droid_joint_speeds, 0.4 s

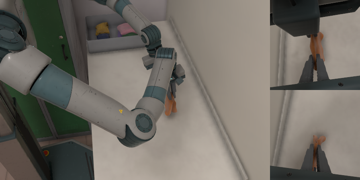R joints 51 29 -66 95 48 -87 -35, 645 -145 134, 20 4 -98, -98 -2 -20, 10. L joints 68 14 -92 85 61 -62 -15, 645 -61 135, 20 -27 -94, -98 -2 -21, 10. Torso joints 936. Base. Camera 258 -855 1029, 20 65 -73, 95 -30 -1

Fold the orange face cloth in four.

[-0.09, 0.08, -0.06, 0.32, -0.62, 0.16, 0.27, 0.95, -0.03, 0.09, -0.07, 0.32, -0.79, -0.02, 0.35, 0.96, 0.000, 0.000, 0.000, 0.000]
